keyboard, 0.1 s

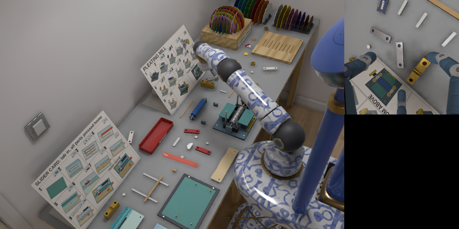R 95 1205 1409, 19 91 36, -42 41 -81, 100, tips 0 -58 146, 50 29 146, -50 29 147. Base. Camera 1290, -7 73 68, 100 9 0

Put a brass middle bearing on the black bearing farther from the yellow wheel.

> a1 f4 s1
